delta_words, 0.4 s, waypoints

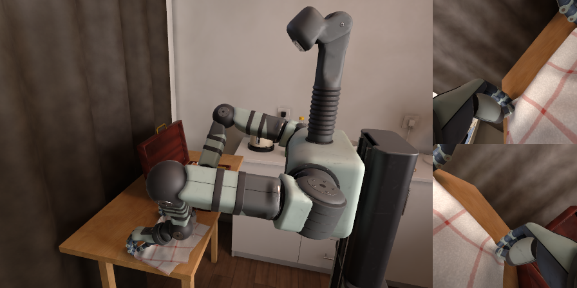R -196 616 896, -41 91 11, -88 -42 22, 0, tips 13 36 103, 18 47 105, 3 46 104, -10 43 102. L -248 618 705, -39 92 10, 89 40 -22, 0, tips 13 -35 103, 17 -47 105, 4 -48 104, -11 -43 102. Base. Camera 637, 0 34 94, 100 -1 0

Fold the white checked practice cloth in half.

R right 0 open 18t500486502i500509500m500510501r500514500 L right 0 open 18t499513502i500491501m500492501r501491500 B500500500
